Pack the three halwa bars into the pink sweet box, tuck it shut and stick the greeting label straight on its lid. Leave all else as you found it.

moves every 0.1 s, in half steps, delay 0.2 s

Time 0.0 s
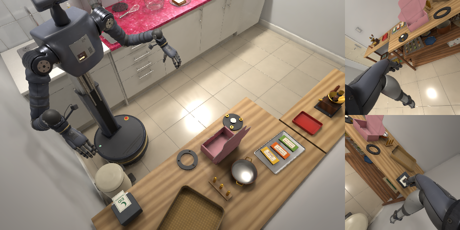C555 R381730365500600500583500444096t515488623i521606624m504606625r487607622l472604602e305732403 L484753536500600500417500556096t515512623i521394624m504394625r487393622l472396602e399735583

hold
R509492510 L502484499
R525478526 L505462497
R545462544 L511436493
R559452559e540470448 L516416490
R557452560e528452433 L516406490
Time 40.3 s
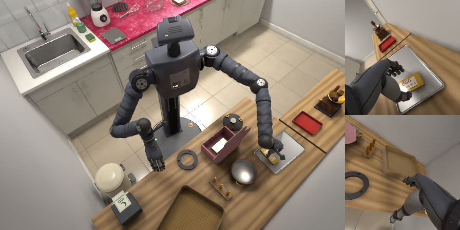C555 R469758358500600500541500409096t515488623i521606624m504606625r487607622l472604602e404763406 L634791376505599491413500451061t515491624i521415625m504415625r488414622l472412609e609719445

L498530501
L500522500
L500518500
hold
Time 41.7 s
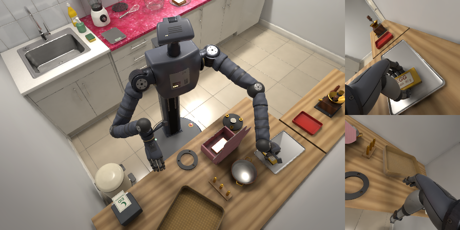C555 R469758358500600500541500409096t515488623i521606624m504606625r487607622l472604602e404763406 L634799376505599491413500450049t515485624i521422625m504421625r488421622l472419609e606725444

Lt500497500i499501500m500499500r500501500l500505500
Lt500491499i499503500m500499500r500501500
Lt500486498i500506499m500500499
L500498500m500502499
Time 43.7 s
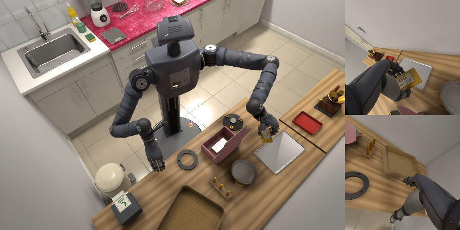C555 R469758358500600500541500409096t515488623i521606624m504606625r487607622l472604602e404763406 L610741385500599489400500503044t516483624i521424625m504424625r487424621l472428609e620695462

L420450541502538499500e504470522
L412470550500536500500e503480518
L408494553501536502500
L410512550501538502500
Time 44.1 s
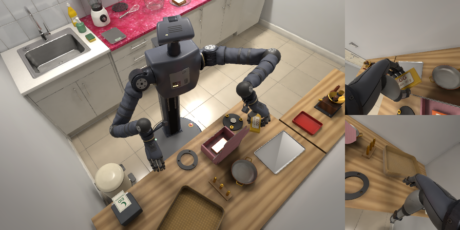C555 R469758358500600500541500409096t515488623i521606624m504606625r487607622l472604602e404763406 L593728393497599490405501532044t515484624i521424625m504424625r487424621l472428609e621688467

L417532538501538502500
L428548525501538502500
L438564510501538502500
L447578501502538501500e500532485
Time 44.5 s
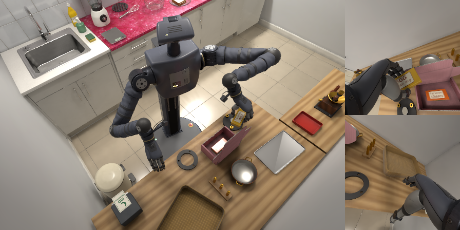C555 R469758358500600500541500409096t515488623i521606624m504606625r487607622l472604602e404763406 L575731402494599491417500556044t515484624i521424625m504424625r487424621l472428609e621688469

L452592492500530500500e495538474
L459598486500520500500e493548467
L464604480501512502500e486554460
L469602477e483554459
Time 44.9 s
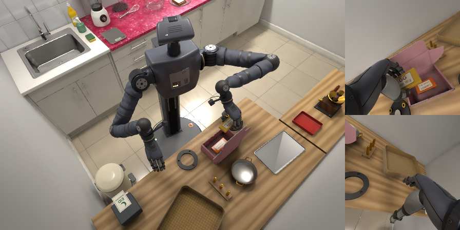C555 R469758358500600500541500409096t515488623i521606624m504606625r487607622l472604602e404763406 L564749402493599493433500575044t515484624i521424625m504424625r487424621l472428609e621695465

Re499498502 L476586479e480548462
L481564484
L490538494
hold
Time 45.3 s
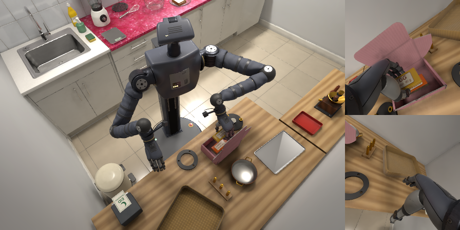C555 R469758358500600500541500409096t515488623i521606624m504606625r487607622l472604602e404763406 L558768397492599494436499577044t515484624i521424625m504424625r487424621l472428609e618706456

hold
L500498500
L499502498
L504516493499502498500
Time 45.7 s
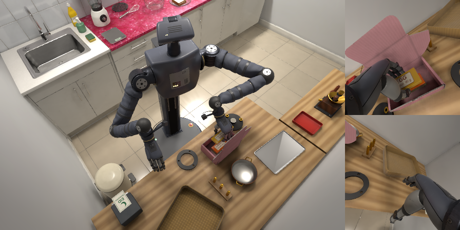C555 R469758358500600500541500409096t515488623i521606624m504606625r487607622l472604602e404763406 L557772397491599494436499577044t515484624i521424625m504424625r487424621l472428609e616709454

L509536487
L512556484
L512568484e496534499
L510564491e496530499
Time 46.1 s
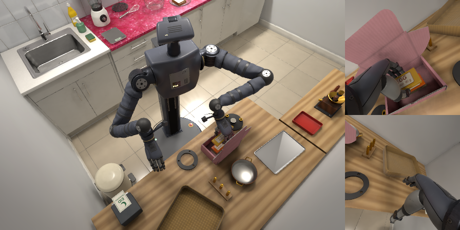C555 R469758358500600500541500409096t515488623i521606624m504606625r487607622l472604602e404763406 L558777395492600494437500578044t515484624i521424625m504424625r487424621l472428609e616711454

L503554497498500501500e496526499
L498538501e496522499
L498522501e495512497
L500508500
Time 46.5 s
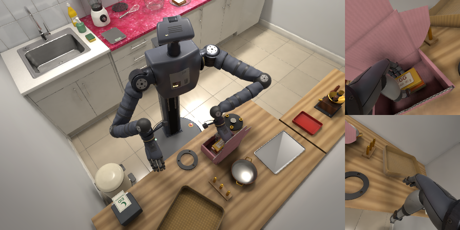C555 R469758358500600500541500409096t515488623i521606624m504606625r487607622l472604602e404763406 L560790393492599493437500578044t515484624i521424625m504424625r487424621l472428609e615718454

hold
L501500502
hold
Lt500491499i500505499r500501500
Lt500497500i500502500m500501500
Lt500501500i500499500m500499500r500499500l500499500
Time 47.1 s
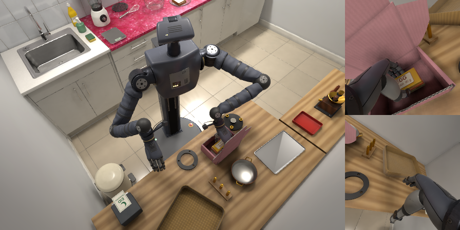C555 R469758358500600500541500409096t515488623i521606624m504606625r487607622l472604602e404763406 L559792393492599493437500578045t515484624i521424625m504424625r487424621l472428609e615720454

Lt500502500i500498500m500498500r500498500l500497500
Lt500503500i500496500m500496500r500496500l500496500
Lt500504500i500496500m500495500r500495500l500495500
Li500496500r500495500l500490500
hold
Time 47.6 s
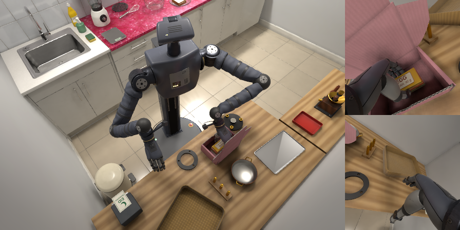C555 R469758358500600500541500409096t515488623i521606624m504606625r487607622l472604602e404763406 L559792393492599493437500578051t515487624i521421625m504421625r487421622l472424609e615720454

hold
Li500499500
L500498500
L500488500
L500472500
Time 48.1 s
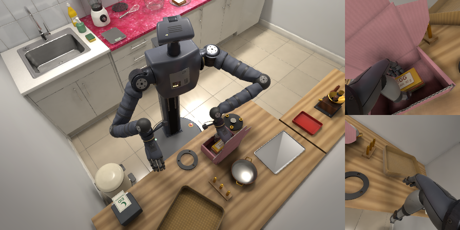C555 R469758358500600500541500409096t515488623i521606624m504606625r487607622l472604602e404763406 L559792393492599493437500578057t515490624i521418625m504418625r487417622l472415609e615720454

L499444502t500499500
L497422505499502498500e509456504
L493406514497510495500e510444508
L491398521494518491500e512440513
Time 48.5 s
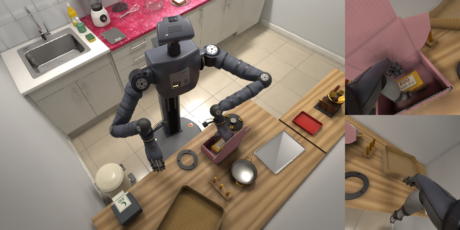C555 R469758358500600500541500409096t515488623i521606624m504606625r487607622l472604602e404763406 L559781393492599493437501578057t515489624i521417625m504418625r487417622l472415609e616714454

L491392523491520490500e514438521
L498392523491520490500e514440529
L501392520492518492500e513442534
L505392519494516491500e512444538
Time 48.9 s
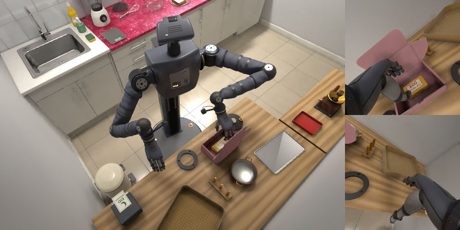C555 R469758358500600500541500409096t515488623i521606624m504606625r487607622l472604602e404762406 L558761397497599488447509584057t515489624i521417625m504418625r487417622l472415609e618704457

L511390512494516491500e512442545
L519396503494516493500e514450554
L537406484494516493500
L557422466492518492500
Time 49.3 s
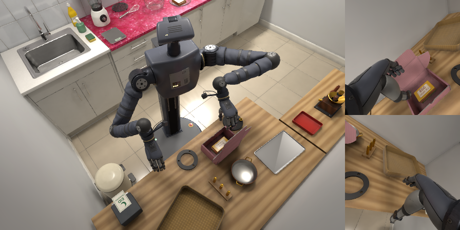C555 R469758358500600500541500409096t515488623i521606624m504606625r487607622l472604602e404763406 L560739400502599483459516590057t515489624i521417625m504418625r487417622l472415609e621692466

L573446446492518492500
L577466437494516493500
L567478441494512493500
L552484455495508495500e504504515
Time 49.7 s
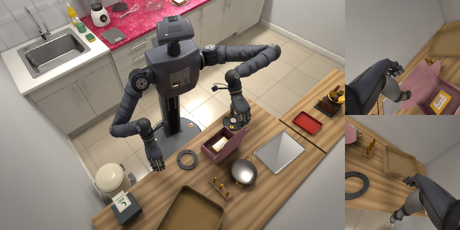C555 R469758358500600500541500409096t515488623i521606624m504606625r487607622l472604602e404762406 L572724392505597478471523593057t515489624i521417625m504418625r487417622l472415609e624689478

L529492476497504497500
L511496493498502499500
L500500500
hold
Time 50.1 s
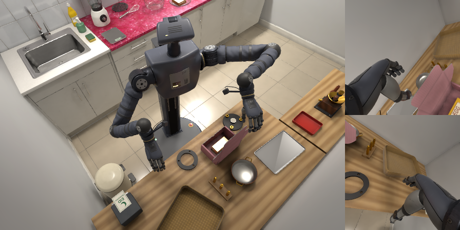C555 R469758358500600500541500409096t515488623i521606624m504606625r487607622l472604602e404763406 L582721384506597475477526594057t515489624i521417625m504418625r487417622l472415609e625690481

hold
hold
B498500505
B494500518
R502498501 B488500536
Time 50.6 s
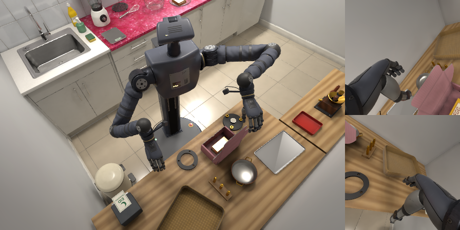C555 R469758358500600500541500409096t515488623i521606624m504606625r487607622l472604602e404763406 L582721384506596475477526594057t515489624i521417625m504418625r487417622l472415609e625690481

L504498507 B482499553
B478499563
R502498506 B478499564
B480499558
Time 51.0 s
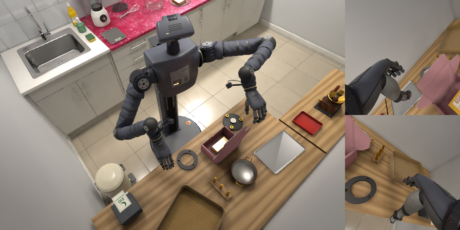C555 R485758363500600500553500415096t515488623i521606624m504606625r487607622l472604602e414763401 L593721404510597476464526590057t515489624i521417625m504418625r487417622l472415609e622690507

B484499547
B490500529
R499502496 L498502494
R499502496
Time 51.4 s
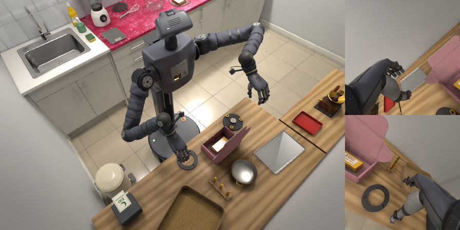C555 R499758370500600500564500423096t515488623i521606624m504606625r487607622l472604602e423763398 L600721426513596477452527584057t515489624i521417625m504418625r487417622l472415609e617690529

hold
R498500499
L499498502
hold
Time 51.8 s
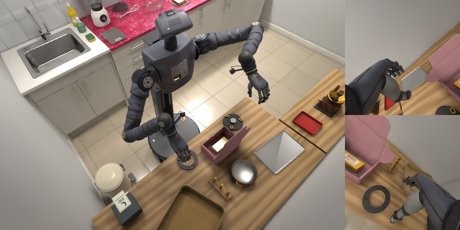C555 R500758370500600500565500424096t515488623i521606624m504606625r487607622l472604602e424763398 L601721426513597477452526584057t515489624i521417625m504418625r487417622l472415609e615690532

hold
hold
hold
hold
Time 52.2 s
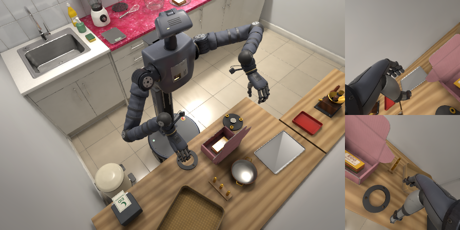C555 R499758370500600500565500424096t515488623i521606624m504606625r487607622l472604602e424763398 L601721426513596477452526584057t515489624i521417625m504418625r487417622l472415609e616690532

R517482508497500495500t500501501i500499501m500498500r500498500l500499501e499482482 L502506499500500506500t500498500i500502500m500502500r500502500l500501500
R537462513495500489500t500510501i500490501m500490500r500490500l500493504e501462465 L508512498499502513500t500490500i500510500m500510500r500510500l500509500
R555446519494498485500t500512501i500487501m500488500r500488500l500492504e519456454 L512520497501504518500t500488500i500512500m500512500r500512500l500511500
R564436523493498481500t500514501i500487500m500488500r500489500l501492504e535456452 L515524494502504522500t500499500i500501500m501500500r500506500l500506500
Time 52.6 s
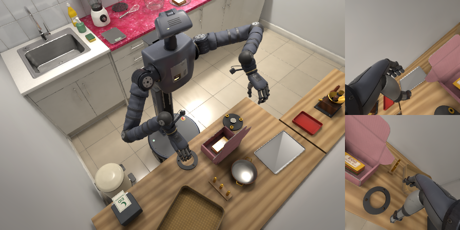C555 R502756371503600499565497424096t515489623i521604625m504605625r488605622l472603603e424762397 L600722426510597477451525584054t515488624i521419625m504419625r487418622l472416610e616690532

R569432526493498479500t500513500i500488500m500488500r500488500l501492503e557468458 L515526494502504524500t500495500i500502500m500501500r500505500l500505500
R569430526493498479500t500512500i500488500m500488500r500488500l500492503e565468463 L513524495501504527500t500499500i500504500m500504500l500503500
R571430525493498479500t500512500i500488500m500488500r500488500l500490502e566466466 L513524495500504525500t500496500i500505500m500506500
R572434523491498480500t500511500i500488500m500488500r500488500l500486501e572472473 L513526495500504525500t500499500i500501500m500501500
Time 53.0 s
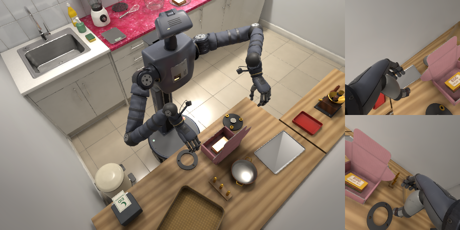C555 R516742376516599494564485425065t515507624i521586625m504588625r488588622l473592608e431753387 L603727425494597478451516586039t515480624i521426625m504426626r487429622l472426610e616694534

R579444517491498480500t500510500i500488500m500488500r500488500l500489500 L513526495500504525500t500493499i500502499m500501499
R587458510493498479500t500509500i500493500m500488500r500488500l500491499 L513528495500504525500t500499500i500501500m500501500
R596474502493498479500t500508500i500495500m500495500r500495500l500491500 L515526494500504525500t500496500i500503500m500503500
R598488495493498481500t500503500i500497500m500496500r500496500l500495500 L513526495500504525500t500501500i500500501m500501500
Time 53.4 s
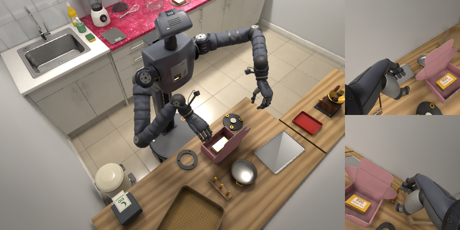C555 R532729380530595488562471427036t515520624i521571625m504572625r488573622l472577610e447747381 L605732424475595479451507587030t515475624i521430625m504430625r487430622l472428610e616697535

R597494493491498482500t500503500l500496500 L513526493502504524500
R595496492491500482500t500504499i500497499m500497499 L511528493502504524500i500499500m500499500
R582500491494500483500t500502500i500499500m500499500 L511526493500504525500
R564500494495498487500 L511524495500504523500
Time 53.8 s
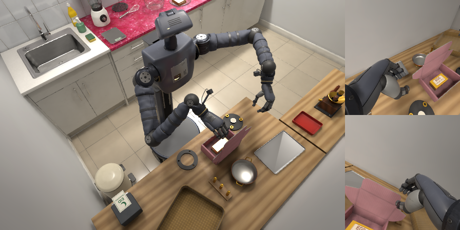C555 R554726379542589483559459430026t515526625i521567625m504567625r488567622l472570609e461748383 L607738422458589481454497589029t515475624i521431626m504431625r487430622l472428610e617701534

R534500497 L508516498500502515500
R510500499 L502506499
L498498499500500500500
hold
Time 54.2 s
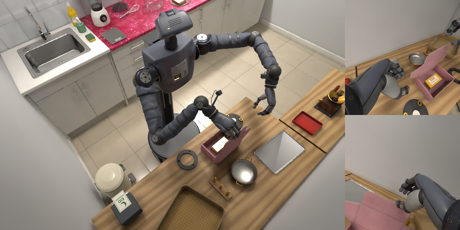C555 R565726378549585481556453432024t515527624i521566625m504566625r488567622l472569609e469750386 L609742421446582482456491590030t515476624i521431625m504431625r487430622l472428610e617706532

hold
hold
R499510498 L506512498501502510500
R499524498 L511524493501504520500
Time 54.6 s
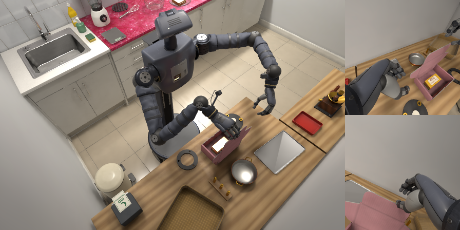C555 R565726378549585481556453432024t515527625i521566625m504566625r488567622l472569609e469750386 L608742421446582482456491590030t515476624i521431625m504431625r487430622l472428610e617706532

R499536498 L511532485502506524500
R499542498 L507532478502504524500
R499538496 L496530462501504518500
R499532498 L485526450501502512500e497516447
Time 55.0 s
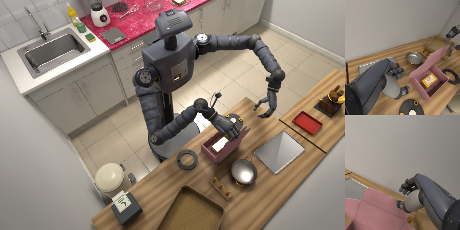C555 R565731378549585481556453432024t515527625i521566625m504566625r488567622l472569609e467752387 L610746419434574485461484591030t515476624i521431625m504431625r487430622l472428610e617709529

R500526500 L481516449500500506500e496504453
R498520501 L483510459
L490504478
R501502502 L497500495500500500500
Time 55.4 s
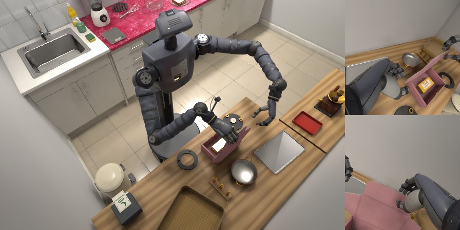C555 R565738377549585481556453432024t515527625i521566625m504566625r488567622l472569609e464756389 L607751410428568486464481591030t515476624i521431625m504431625r487430622l472428610e617713518

L501500502
hold
Rt500504500i500496500m500495500r500495500l500496500
Rt500505500i500495500l500495500
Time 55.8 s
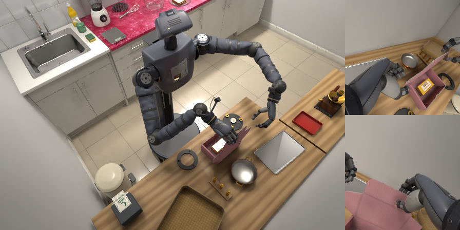C555 R565739377549585481556453432024t515527625i521566625m504566625r488567622l472569609e463757389 L606751408428568486464481591030t515476624i521431625m504431625r487430622l472428610e616713516

Rt500505500i500495500m500494500r500494500l500495500
Rt500505500i500494500m500494500r500494500l500495500
Rt500505500i500495500m500494500r500494500l500495500
Rt500505500i500494500m500494500r500494500l500495500
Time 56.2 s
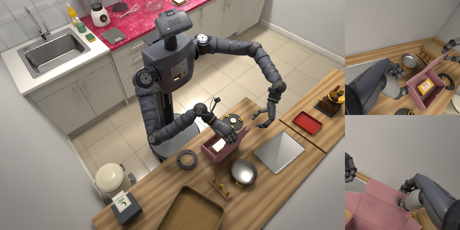C555 R565739377549585481556453432013t515532625i521561626m504560626r488561622l472564609e463757389 L606751408428568486464481591030t515476624i521431625m504431625r487430622l472428610e616713516

Rt500505500i500494500m500494500r500494500l500495500
Rt500505500i500494500m500495500r500495500l500494500
Rt500504499i500497499m500499499r500494500l501492500
Rt501512496i499493497m500498498
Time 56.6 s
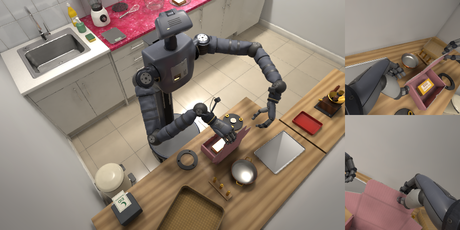C555 R565739377549585481556453432002t515537625i521555626m504553626r487553622l472557609e463757389 L606751408428568486464481591030t515476624i521431625m504431625r487430622l472428610e616713516

Rt502520492i499489495m500496497r500497499l501498499
Rt502524490i499491495r500497499l501499499
R500504500499500498500r500498499
R497504503489500490500t502522491l501500500e479510506
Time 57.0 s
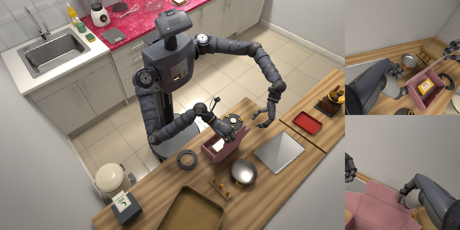C555 R565738378549585481556453432000t515536625i521552626m504551624r487549622l472552609e463757389 L606751408428568486464481591030t515476624i521431625m504431625r487430622l472428610e616713516

R492504508477502481500t502519492m501496498l501499500
R486506516471502475500
R483508521471500475500
R481510523471500475500
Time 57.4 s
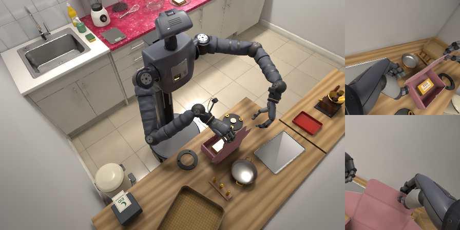C555 R564739378556578472551441437000t516539624i520554625m504552625r487550623l472554610e459759390 L606751408428568486464481591030t515476624i521431625m504431625r487430622l472428610e616713516

R483516523471502475500e451542542
R483520523471502475500t501518493i500489496r501496498l500497499
R483526521471500475500
R485532521471500475500
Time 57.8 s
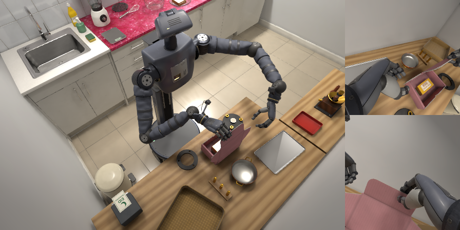C555 R561740382568559457539421452000t516540624i520555626m505552625r487550622l472554610e449767398 L606751408428568486464481591030t515476624i521431625m504431625r487430622l472428610e616713516

R488540516471502476500
R490546511474502478500e472542575
R494550508476502477500t500516494i499488495m500494497r502495497l501497499e478532566
R497550503478502479500e485522547
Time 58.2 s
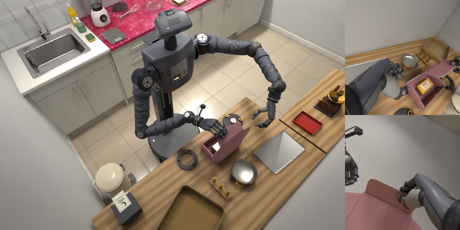C555 R557745387577533446522406474000t516541623i521554626m505553625r486551623l472554610e438778414 L606751408428568485464481591030t515476624i521431625m504431625r487430622l472428610e616713516

R500550500479500483500e493508520
R501546498481500484500i499492497
R503542497483500484500
R504536493488500487500
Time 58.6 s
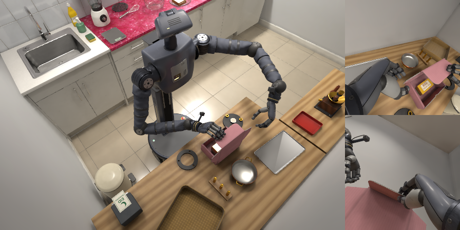C555 R556752388580515442510401489000t515539624i522552625m504552625r487552622l472552609e435781420 L606751408428568486464481591030t515476624i521431625m504431625r487430622l472428610e616713516

R506530492494500491500
R504522493497500497500t502519492i499495498
R503514495
hold
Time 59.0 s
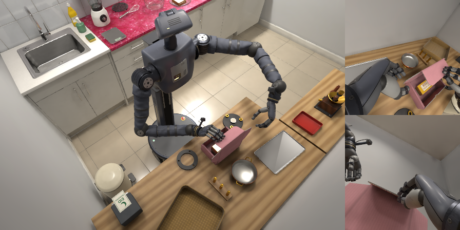C555 R557757388581502441502400499000t515538625i521551625m504553625r487553623l472551609e437779416 L606751408428568485464481591030t515476624i521431625m504431625r487430622l472428610e616713516

hold
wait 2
L503502497
hold
hold
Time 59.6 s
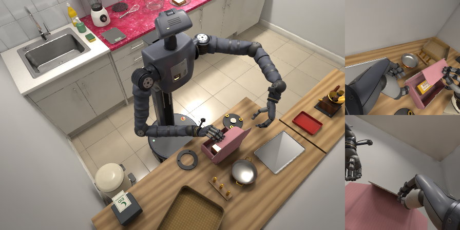C555 R557757388581502441502400499000t515538624i521551625m504553625r487553623l472551609e437779416 L606751408428568485464481591030t515476624i521431625m504431625r487430622l472428610e616713516

hold
R501502498509498504500t501510497i500498499m500496498r501496498 L499502498
R500494500512498507500t500501500i500499500m500499500r500499500 L498502501
R497484503518500512500t500498500i500501500m500502500r500502500l500502500
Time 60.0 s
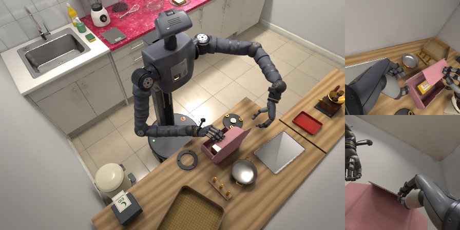C555 R557757388581502441502400499000t515538624i521551625m504553625r487553623l472551609e437779416 L606751408428568486464481591030t515476624i521431625m504431625r487430622l472428610e616713516

R495474505523500517500t500498500i500503500m500503500r500503500 L500500500500498500500
R492462508525500518500t500497500i500504500m500504500r500504500l500505500
R488456509525500518500t500493500i500509500m500508500r500508499l499511500
R475454508525500518500t501489500i500513500m500512500r501511499l500518500
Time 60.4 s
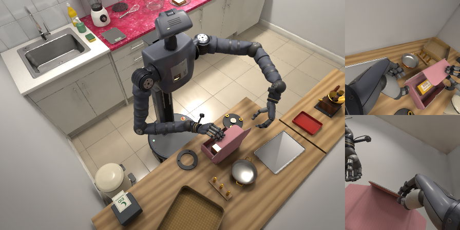C555 R556752389579520443513402484006t514535625i521555625m504557625r487557623l472554609e435782423 L606751408428568485463481591030t515476624i521431625m504431625r487430622l472428610e616713516

R464458505523498519500i500514500r501507499l500514500 L500500500
R461474494525494518500i500507500m500506501r500507500l501508500
R465488478531490517500
R468494471533486516500m500501500
